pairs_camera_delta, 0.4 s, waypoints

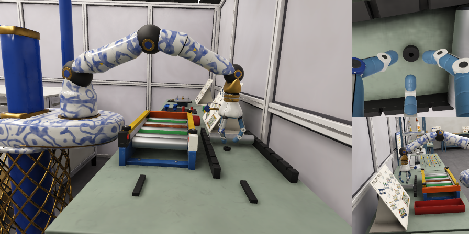R 206 86 834, -4 98 20, 65 -13 75, 39, tips 0 -28 146, 24 14 146, -23 14 146. Base. Camera 286, 4 -98 -19

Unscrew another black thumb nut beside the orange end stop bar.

position x=+0 y=-95 z=-10 rotation rx=-0.3 ry=+5.0 rz=+1.0 grip=+1 thumb thumb_x=+0 thumb_y=+0 thumb_z=+1 index index_x=+0 index_y=+0 index_z=+0 middle middle_x=-1 middle_y=+0 middle_z=+1
